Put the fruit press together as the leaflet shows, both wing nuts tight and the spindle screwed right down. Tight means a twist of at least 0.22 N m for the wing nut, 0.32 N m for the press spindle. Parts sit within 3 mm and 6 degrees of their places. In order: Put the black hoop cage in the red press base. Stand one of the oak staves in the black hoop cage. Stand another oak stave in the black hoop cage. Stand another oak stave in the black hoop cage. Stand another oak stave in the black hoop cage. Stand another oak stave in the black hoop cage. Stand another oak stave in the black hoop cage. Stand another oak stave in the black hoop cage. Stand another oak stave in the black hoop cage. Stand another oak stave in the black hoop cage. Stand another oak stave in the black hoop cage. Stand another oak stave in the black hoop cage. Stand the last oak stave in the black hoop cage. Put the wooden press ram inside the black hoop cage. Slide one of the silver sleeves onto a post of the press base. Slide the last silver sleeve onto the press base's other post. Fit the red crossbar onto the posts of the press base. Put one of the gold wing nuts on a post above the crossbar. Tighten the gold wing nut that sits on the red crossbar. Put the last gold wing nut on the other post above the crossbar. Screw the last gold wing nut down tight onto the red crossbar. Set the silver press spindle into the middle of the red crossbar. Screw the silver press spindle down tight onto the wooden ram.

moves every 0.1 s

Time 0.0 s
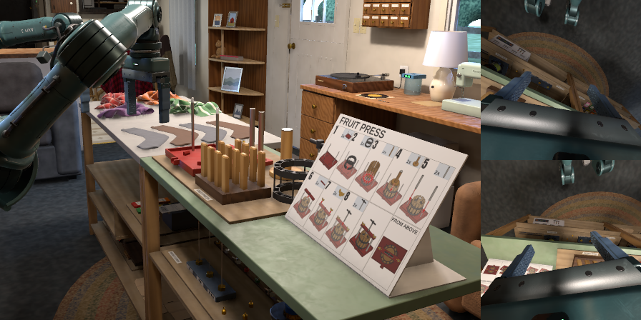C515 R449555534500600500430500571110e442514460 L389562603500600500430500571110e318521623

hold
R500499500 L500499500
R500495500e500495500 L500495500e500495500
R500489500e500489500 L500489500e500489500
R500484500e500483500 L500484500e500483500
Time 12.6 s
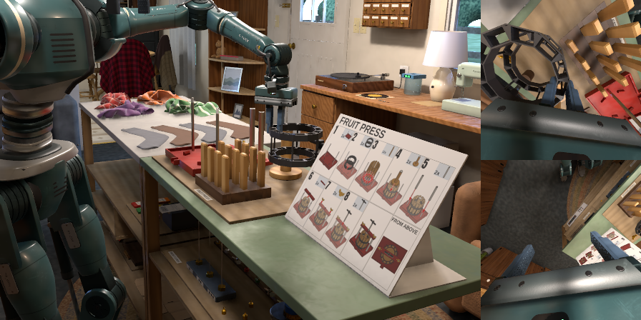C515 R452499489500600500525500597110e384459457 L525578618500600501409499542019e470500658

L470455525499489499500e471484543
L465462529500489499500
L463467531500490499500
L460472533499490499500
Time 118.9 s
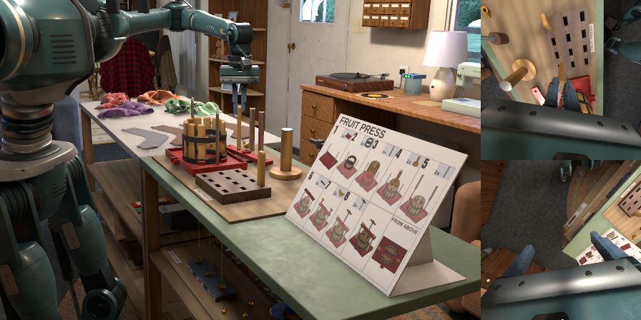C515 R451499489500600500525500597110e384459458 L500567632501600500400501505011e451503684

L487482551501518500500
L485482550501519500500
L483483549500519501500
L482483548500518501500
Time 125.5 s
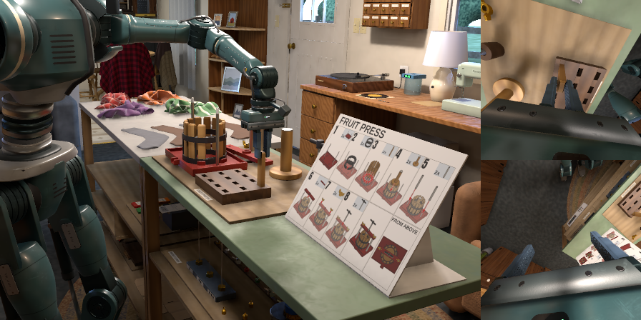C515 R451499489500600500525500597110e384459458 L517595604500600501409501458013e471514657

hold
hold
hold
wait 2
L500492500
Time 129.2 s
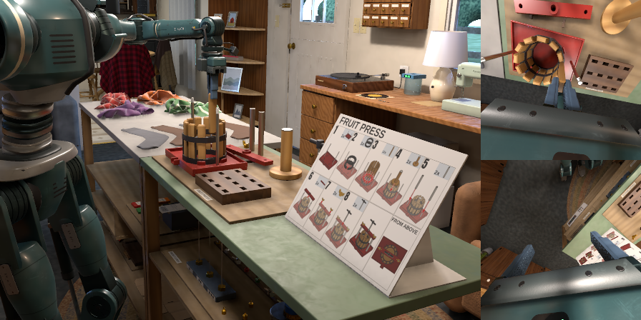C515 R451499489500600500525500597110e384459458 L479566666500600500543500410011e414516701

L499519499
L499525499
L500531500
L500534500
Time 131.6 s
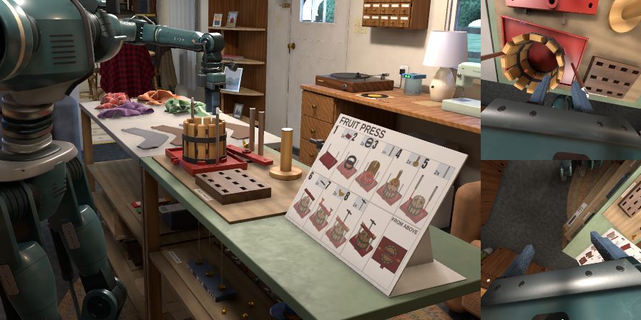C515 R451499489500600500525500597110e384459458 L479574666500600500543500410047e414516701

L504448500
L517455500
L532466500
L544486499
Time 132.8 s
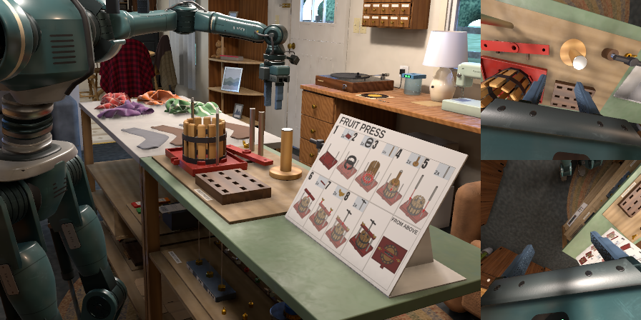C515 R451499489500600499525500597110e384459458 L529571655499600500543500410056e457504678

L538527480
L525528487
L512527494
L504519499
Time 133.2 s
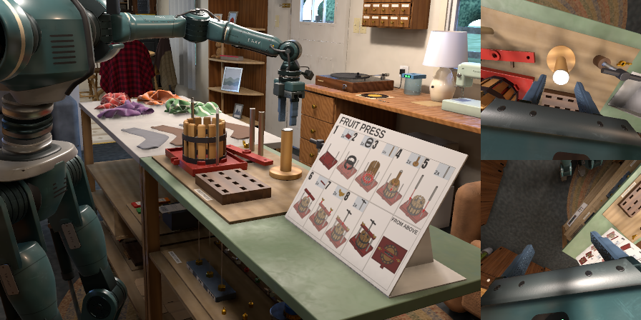C515 R451499489500600500525500597110e384459458 L538582650499600500543501410056e467510666

L501511500
hold
L500502500
hold
hold
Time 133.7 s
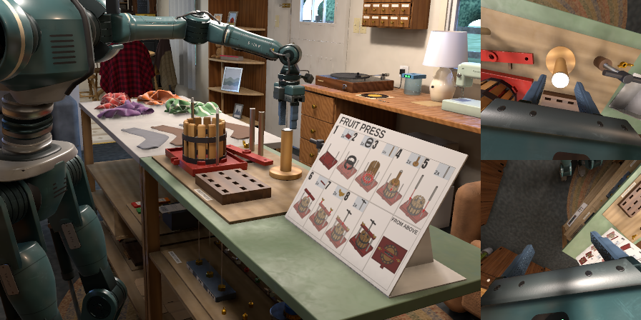C515 R451499489500600500525500597110e384459458 L538583650500600500543500410056e467511665

hold
L500508501
L500517501
L500523501
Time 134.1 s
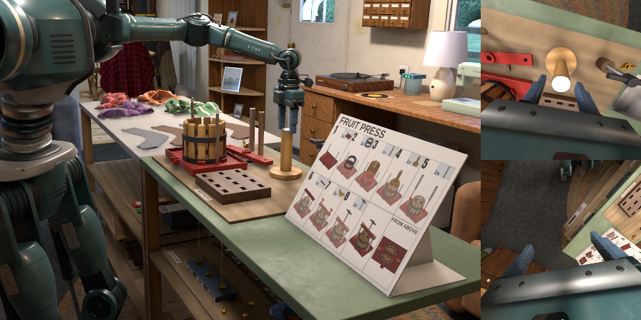C515 R451499489500600500525500597110e384459458 L538588651500600500543500409056e467513665

L500523500500499499500
L500517500
L500510500
L500504500
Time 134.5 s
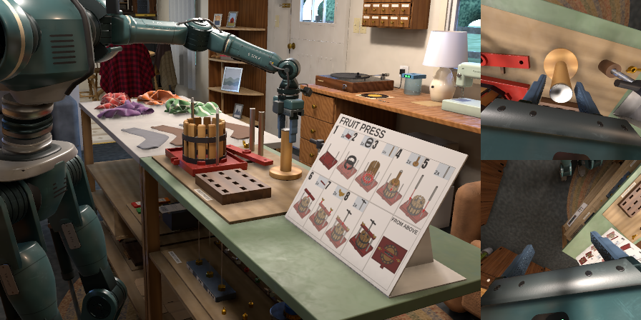C515 R451499489500600500525500597110e384459458 L538594651500600500543500410056e468516664

hold
hold
L500500501500500500460
L500500500500500500460
L500500500500500500460
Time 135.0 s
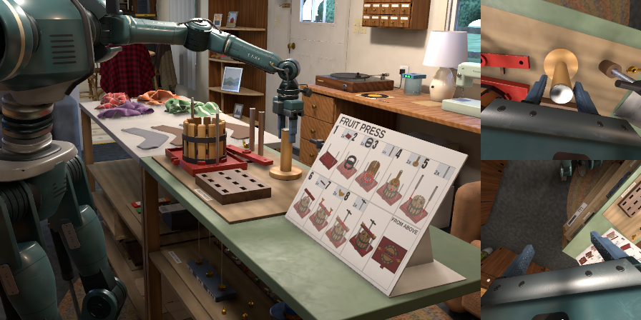C515 R451499489500600500525500597110e384459458 L538594651501600500543500410047e468516664

L500500500500500500460
L500500500500500500462
hold
hold
hold
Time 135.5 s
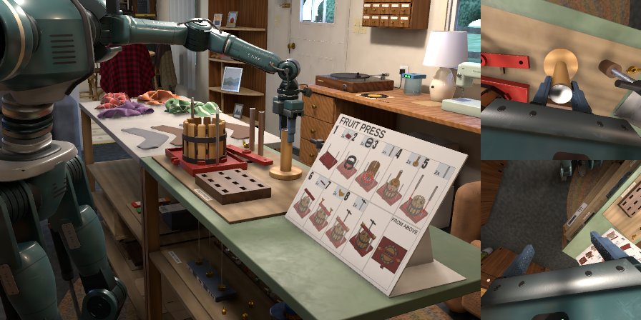C515 R451499489500600500525500597110e384459458 L538594651501600501543500410036e468516664

L500491500
L499479501
L497462502
L493451503
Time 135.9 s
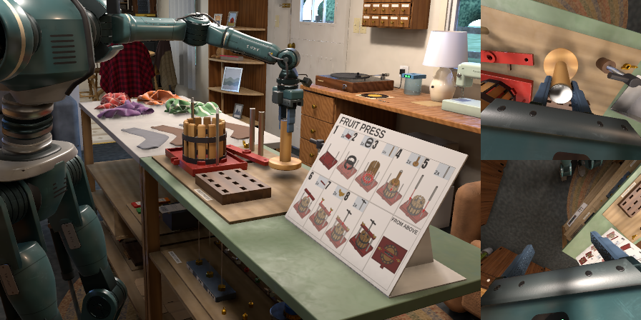C515 R452499489500600500525500597110e384459458 L537584651501600501543500410036e466512666

L486446506
L478449510
L469456514
L463463517
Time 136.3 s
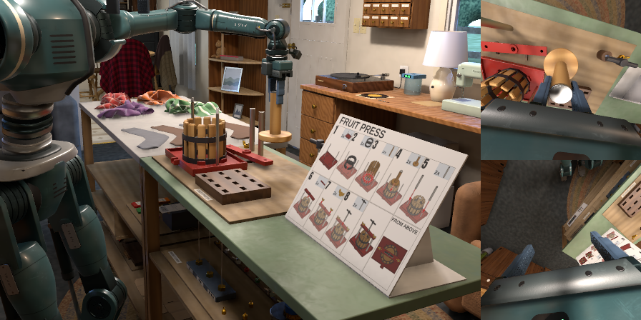C515 R451499489500600500525500597110e384459458 L527564656501600500543500410036e457504677

L457470519500501501500e463493532
L454476521e459499531
L451481521e456508530
L450483522e454513527
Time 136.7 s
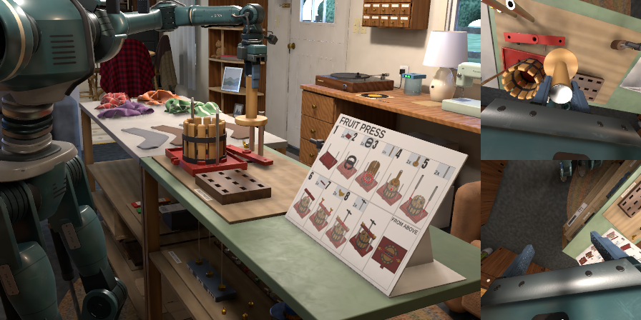C515 R451499489500600500525500597110e384459458 L507555665500600500543500410036e441504691

L450484522
L450485522
L450484522
L451485522
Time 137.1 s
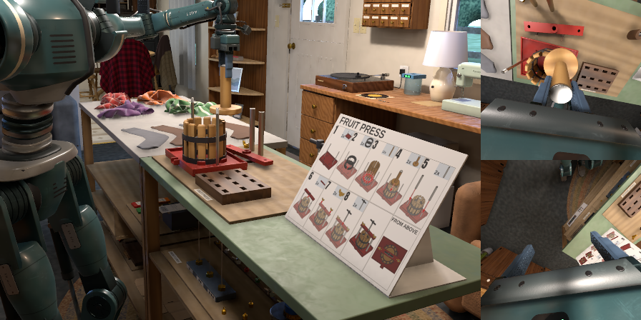C515 R451499489500600500525500597110e384459458 L487548674500600500543500410036e422511700

L453490520
L459498518
L473510512
L487519506e481503501
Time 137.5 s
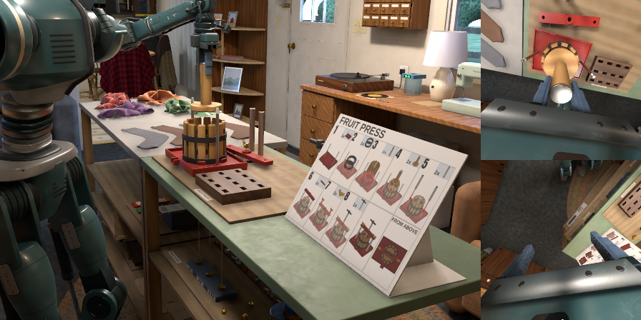C515 R451499489500600500525500597110e384459458 L473550681500600500543500410036e407519702

L496518501e488499501
L499510500e496499500
L500503500e499499500
hold
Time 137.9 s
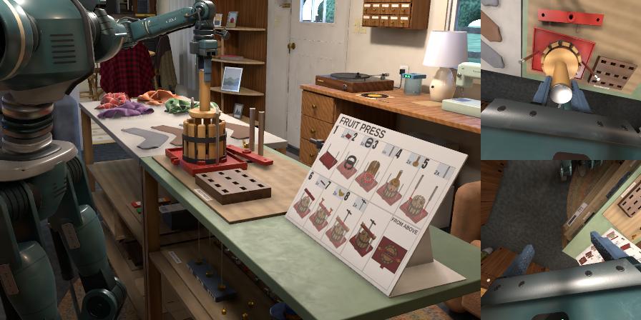C515 R451499489500600500525500597110e384459458 L472554681500600500542500409036e404519702

hold
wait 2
L499506499
L499513497
L499521498
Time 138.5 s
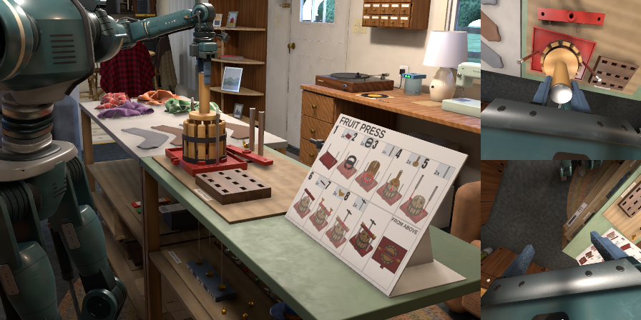C515 R451499489500600500525500597110e384459458 L472556680500600500543500409036e403519702

L499525499
L499526499
L500524499
L500523500e498501500
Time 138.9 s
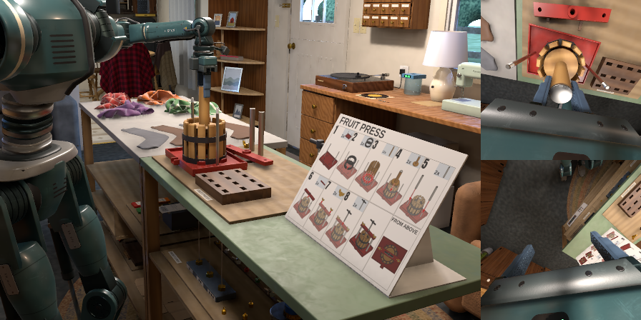C515 R451499489500600500525500597110e384459458 L472567680500600500542500409036e401519702

L500522500e498502500
L500524500e499501500
L500526500e500499500
L499528500e501499500
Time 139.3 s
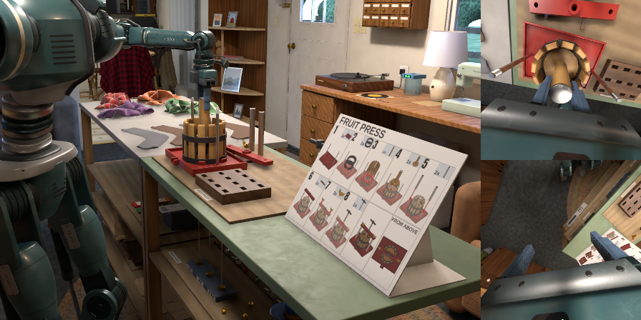C515 R451499489500600500525500597110e384459458 L472578680500600500543500409036e401519702

L500526500e503500500
L500522500
L500518500
L500512500
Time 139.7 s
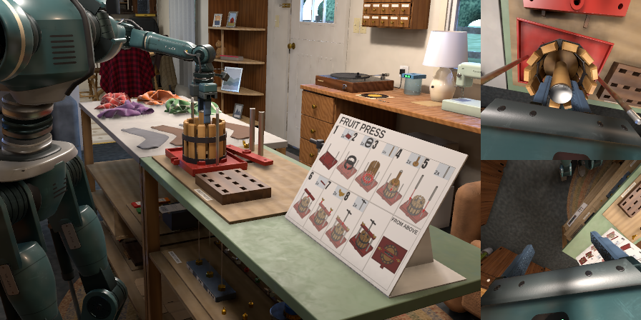C515 R451499489500600500525500597110e384459458 L472588680500600500543500409036e402519702

L500507500
hold
hold
hold
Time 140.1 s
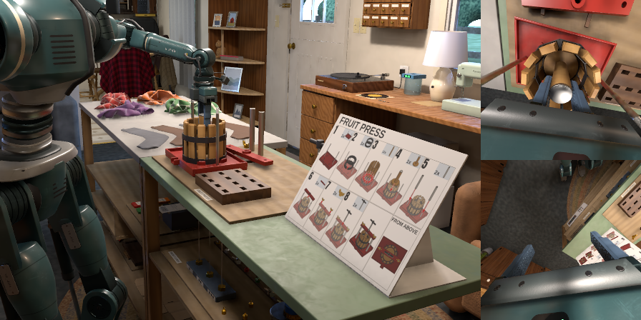C515 R451499489500600500525500597110e384459458 L472590680500600500543500409036e403518702

L500500500499500500513
hold
hold
hold
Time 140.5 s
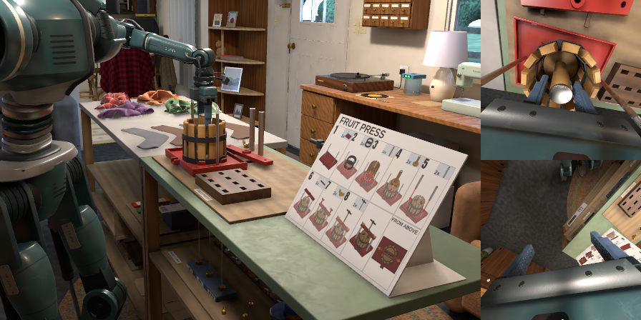C515 R451499489500600500525500597110e384459458 L472590680500600499543499409049e402518702

L499495500
L499485500
L500471499
L501456500e498503499
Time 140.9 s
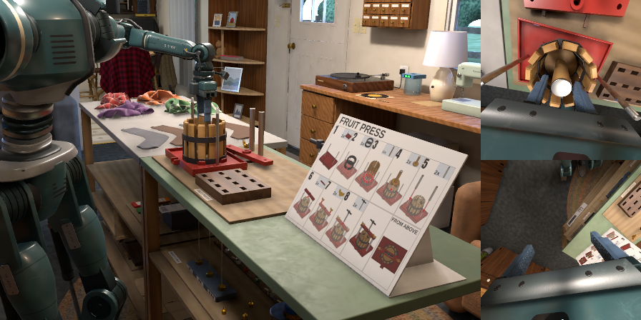C515 R451499489500600500525500597110e384459458 L472584680500600499543499410049e401518702

L501453500e500504499
L500460500e501501500
L499472500501500501500e504501500
L500484500e505499500
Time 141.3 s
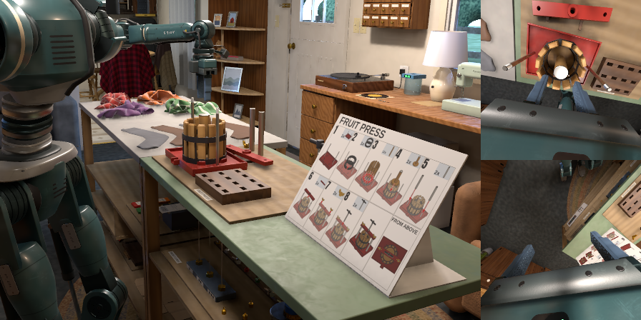C515 R451499489500600500525500597110e384459458 L472567680500600500543500409049e401520702

L501492500e503499500
hold
hold
hold
B499501499
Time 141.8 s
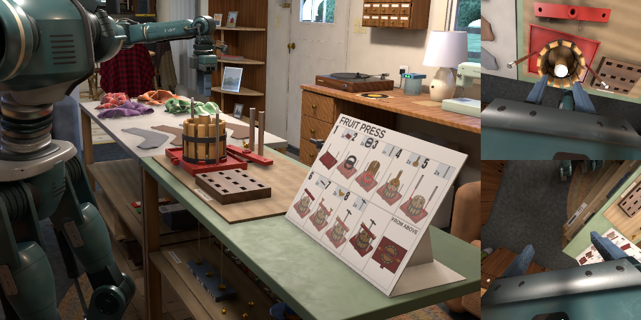C515 R451499489500600500525500597110e384459458 L472565680499600500542500409049e401519702

B496505497
B492510494
B488516491
B485522488
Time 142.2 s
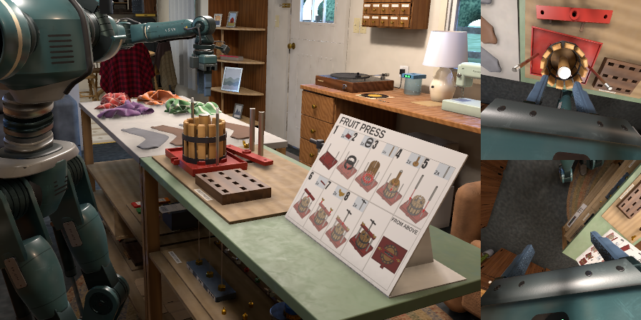C515 R447499493500600500527500596110e380459462 L472565684499600500541500409049e402519706

B481526485
B478530483
B476533481
B475536479
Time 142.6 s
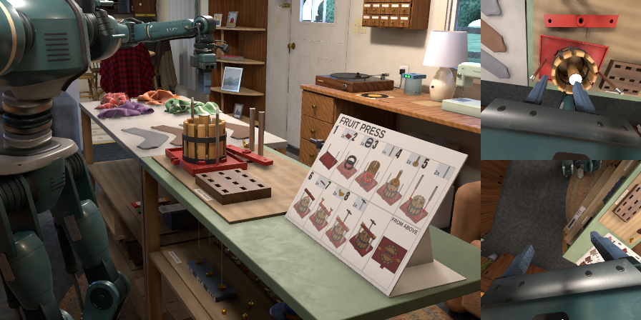C515 R437499504500600500532500595110e370459476 L471565693499600500536500407049e403519719

B473538478
B472538478
B473538479
B474537479
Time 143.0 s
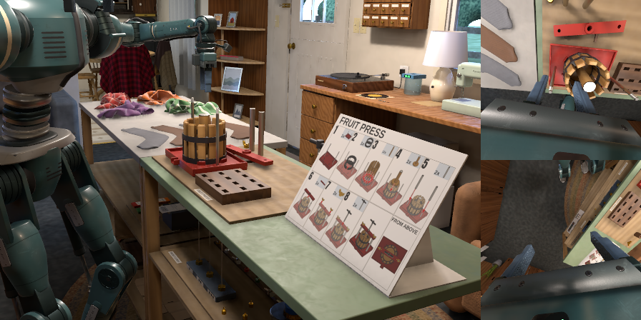C515 R426499519500600500537500593110e357459495 L472565706499600500530500405049e405519735

B475535480
B476532481
B479529483
B482526485
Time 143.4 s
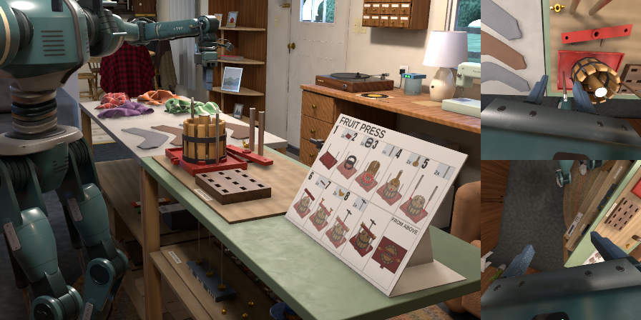C515 R417499532500600499542500591110e346459512 L473565716499600500525500403049e408519749

B485521488
B488515491
B493509494
B497504498
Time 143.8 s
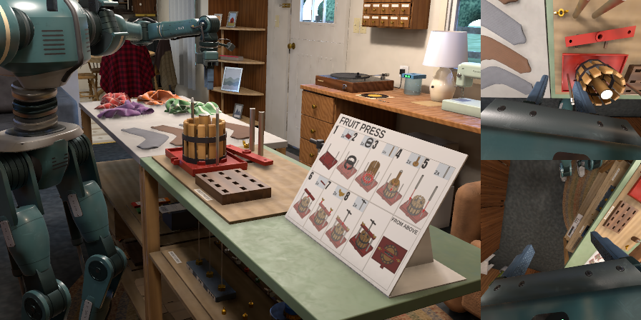C515 R413499538500600499545500589110e341459521 L474565720499600500522500403049e410519756

hold
hold
hold
hold
hold
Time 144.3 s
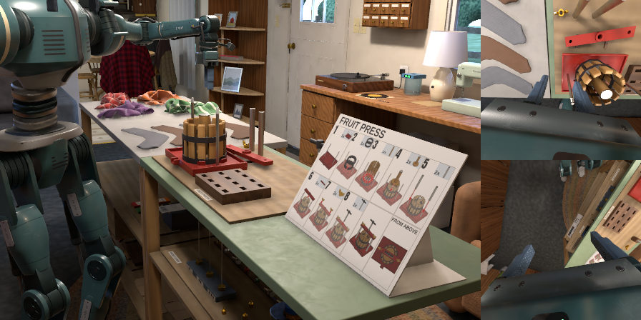C515 R414499537500600500545500590110e341459521 L474565720499600500522500403049e410519756

hold
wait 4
L502492500500501500487
L506485501500502500500
L519488503500503500500
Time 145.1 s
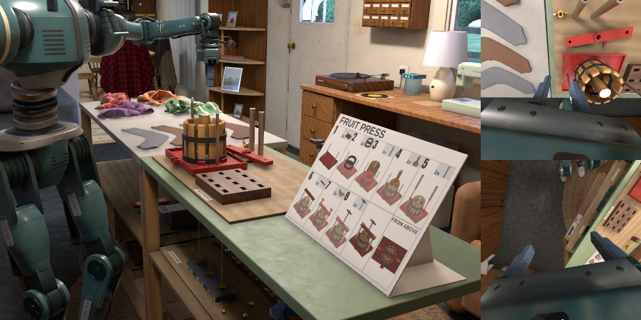C515 R414499538500600500545500590110e341459521 L475562720499600500521500402036e411519756

L532498505500504500500
L543508506500504500500
L548515506500505500500
L549519507500505499500
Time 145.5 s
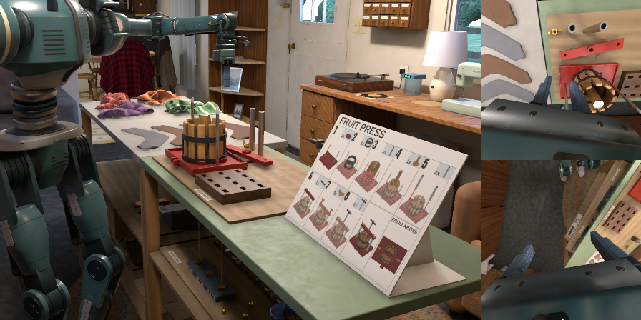C515 R414499538500600499545500590110e341459521 L491564722499600500515500401036e424514752

L549520507500505499500
L545523507500505499500
L539527505500505499500
L526528504500504499500
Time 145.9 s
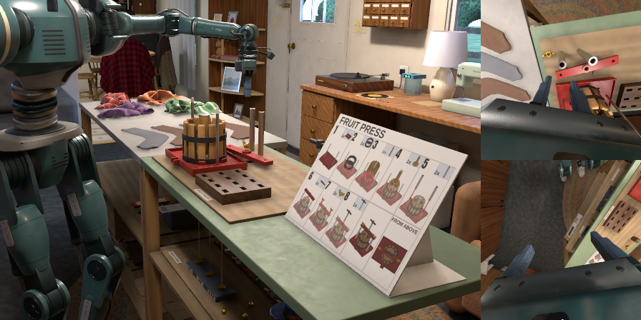C515 R414499538500600499545500590110e341459521 L510573725499600500508500400036e439510744

L512525502500503499500
L503517501
L500510500
L500504500
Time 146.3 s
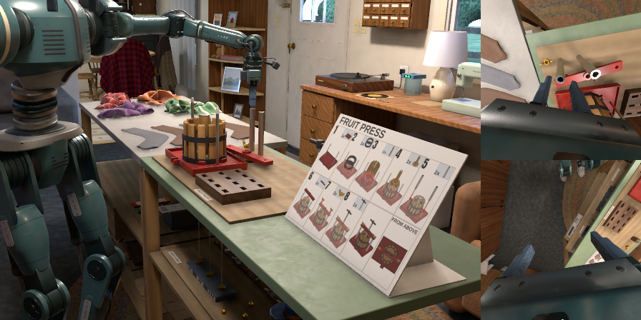C515 R414499538500600500545500590110e341459521 L513581725500600500505500400036e442511741

hold
hold
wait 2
L500508501
L500515501501501500500
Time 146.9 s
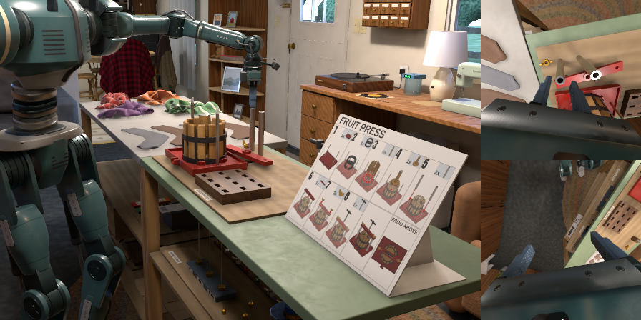C515 R414499538500600500545500590110e341459521 L513582725500600500505500400036e442511741

L500520501
L500520501500500500500e505500496
L500516501
L500509500
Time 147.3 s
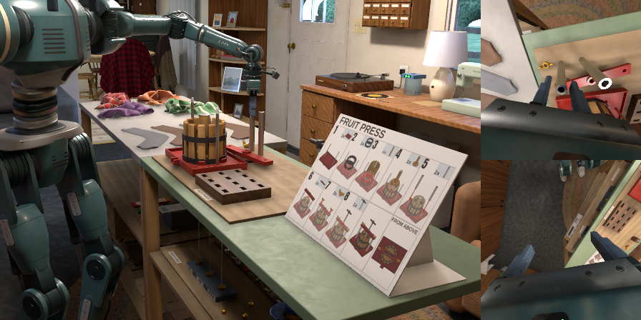C515 R414499538500600499544500590110e341458521 L513590726500600500505500400036e444511740

L500504500
hold
L500500500500500500464
hold
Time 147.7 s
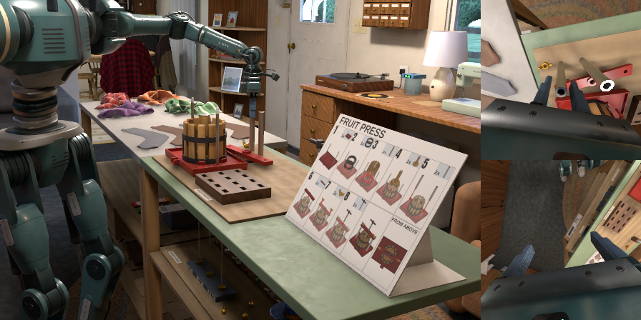C515 R414499538500600500545500590110e341459521 L513591726500600500505500400030e444512739

hold
hold
hold
hold
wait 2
